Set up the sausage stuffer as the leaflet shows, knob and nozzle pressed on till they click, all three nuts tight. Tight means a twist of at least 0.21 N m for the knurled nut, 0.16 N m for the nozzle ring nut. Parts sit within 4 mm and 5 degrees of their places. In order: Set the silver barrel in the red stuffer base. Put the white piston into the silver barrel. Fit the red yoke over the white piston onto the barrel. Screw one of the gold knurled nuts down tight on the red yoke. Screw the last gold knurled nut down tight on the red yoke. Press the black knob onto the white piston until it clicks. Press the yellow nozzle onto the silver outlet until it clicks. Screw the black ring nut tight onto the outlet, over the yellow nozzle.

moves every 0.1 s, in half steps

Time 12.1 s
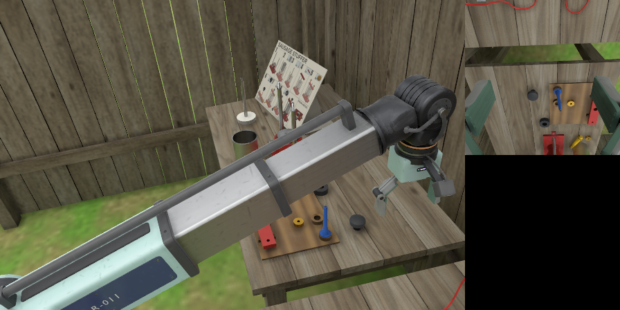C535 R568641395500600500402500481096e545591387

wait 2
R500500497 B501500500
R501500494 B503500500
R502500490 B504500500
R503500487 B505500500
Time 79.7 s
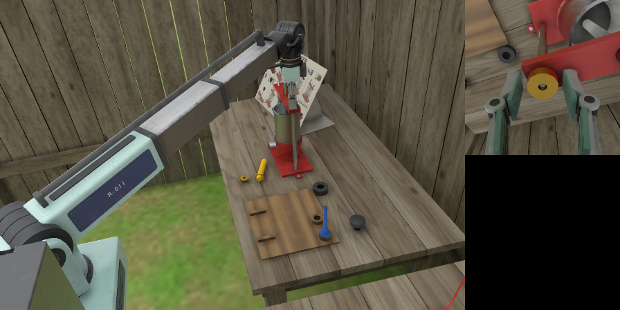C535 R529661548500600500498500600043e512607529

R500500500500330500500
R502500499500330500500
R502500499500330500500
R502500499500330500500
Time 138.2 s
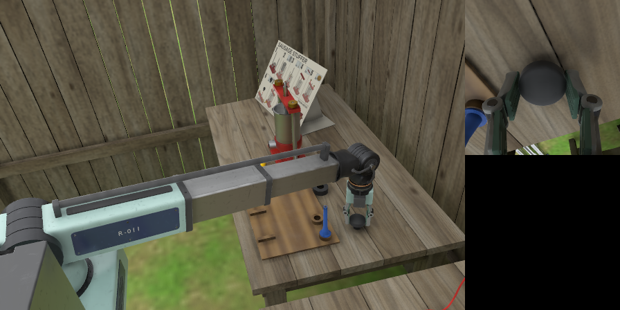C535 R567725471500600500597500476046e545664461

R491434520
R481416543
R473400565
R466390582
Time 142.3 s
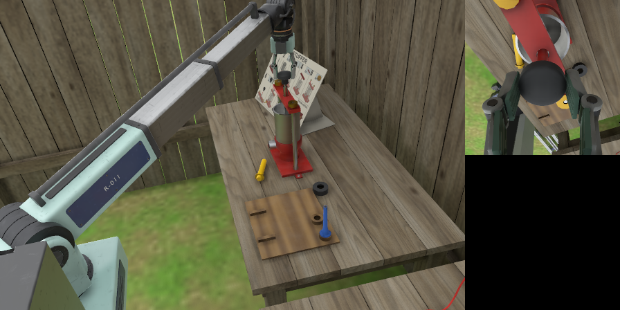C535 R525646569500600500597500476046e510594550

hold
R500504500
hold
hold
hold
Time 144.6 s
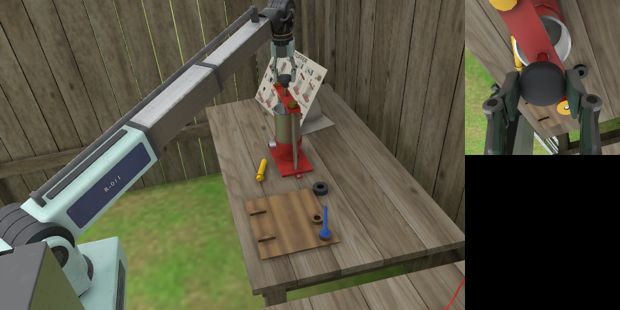C535 R525649569500600500597500476046e510596550

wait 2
R500490500
R500486500
R500484500
hold
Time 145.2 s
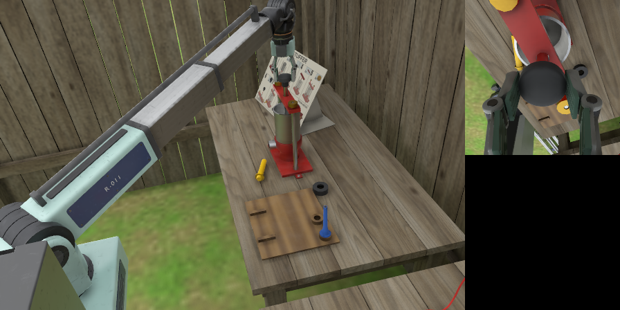C535 R525648570500600500597500476046e510596550

hold
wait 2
R499498498
R499502498
R499508498
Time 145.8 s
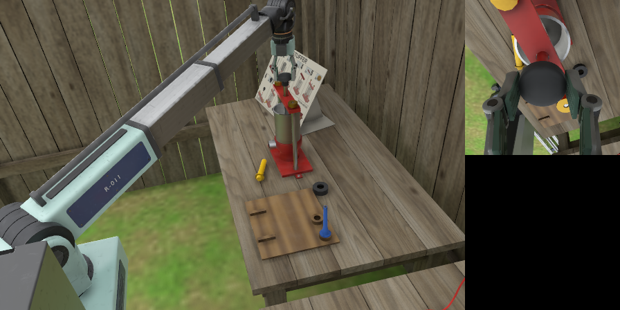C535 R525648569500600500597500476046e510595550

R500508500500500500518
R500506500
hold
hold
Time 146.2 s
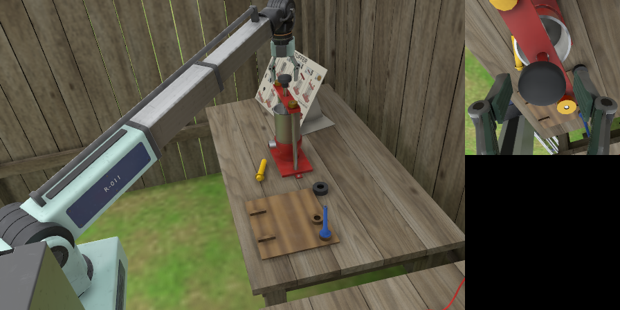C535 R525649569500600500597500476064e510596550

hold
hold
hold
R500484500
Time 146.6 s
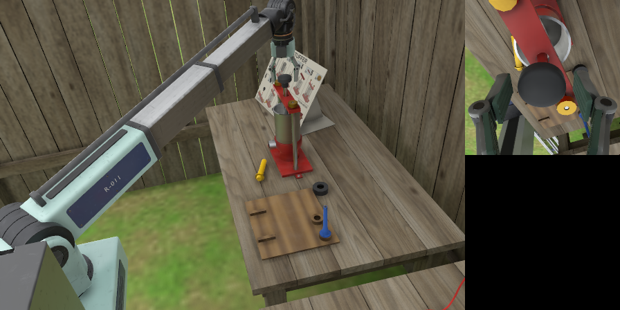C535 R525649569500600500597500476064e510597550

R499466498
R494446492
R488440482
R472456459
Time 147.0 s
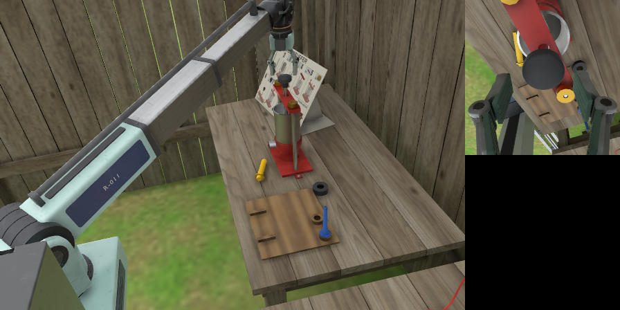C535 R524642568500600500597500476064e510591549

R454482434497498500480
R443514420
R438542419496498501500
R438566429496498501500
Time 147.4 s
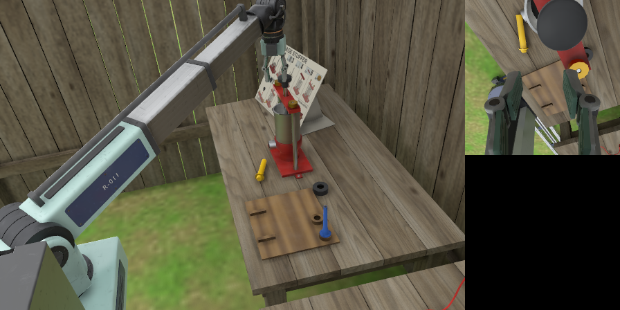C535 R516643557500600499597500477044e502591539

R441588442496496501500
R443610458496496501500
R449630475496496501500
R453644489496496501500
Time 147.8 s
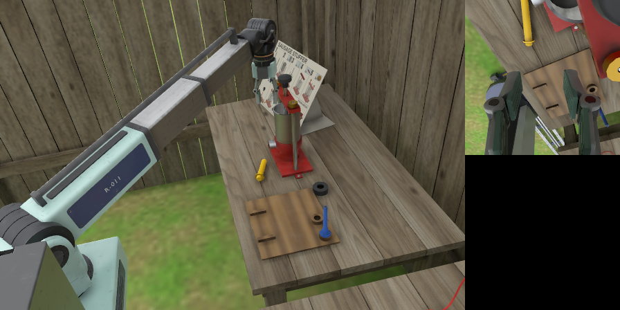C535 R507660550500600497598500479044e494604532

R456652502496496501500
R459654513496494501500
R463656517494494502500
R465658518
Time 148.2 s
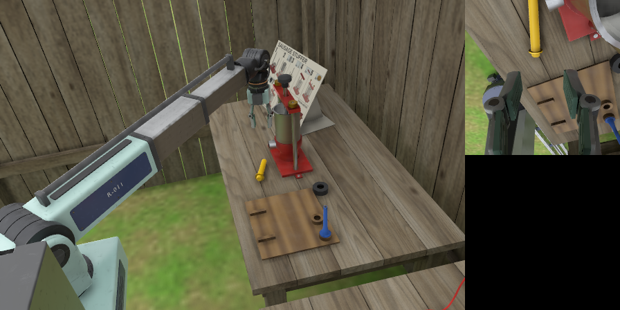C535 R501684552499600494598500482044e488625534

R467658516496496501500
R469656509
R473646504497498500500
R482620497
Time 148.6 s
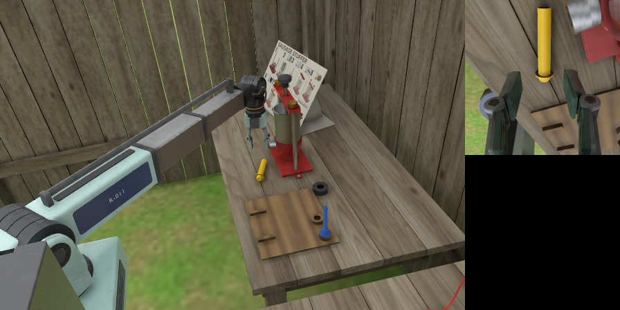C535 R496708553499600492599500483044e484646537

R489588493
R494552492
hold
hold
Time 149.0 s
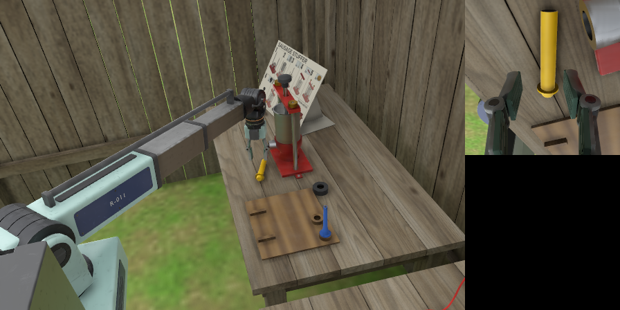C535 R495716552499600492599500484044e483656537

R500504500
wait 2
R500500500
hold
R502504496
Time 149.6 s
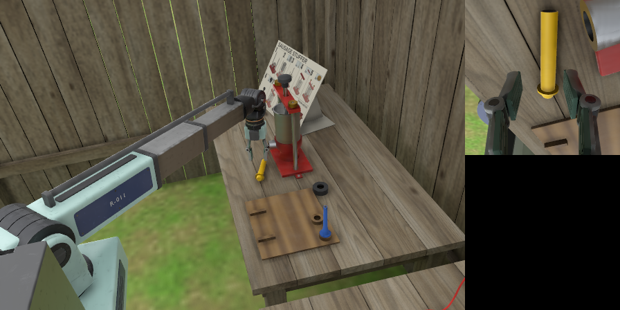C535 R495717552499600492599500484044e483657536

R503512487
R506524482500502500500
R506538479500506500500
R506550482
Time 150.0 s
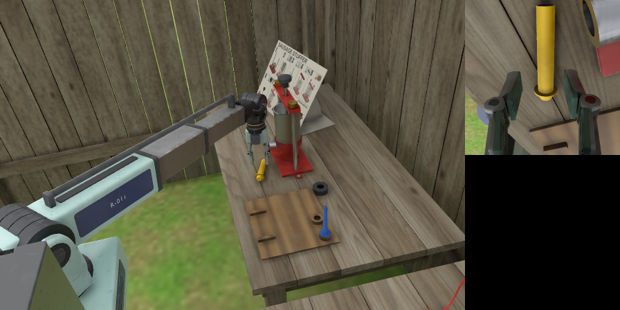C535 R496720550499600492598500482044e483659535

R504558486500506500500
R502556490
R502546493
R500530497
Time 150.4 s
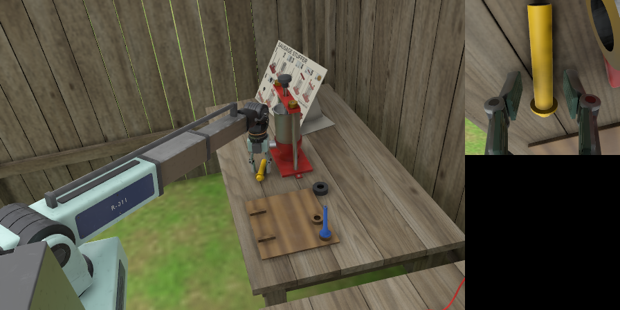C535 R497728548499600492598500480044e484667533

hold
R500508500
R500504500
hold
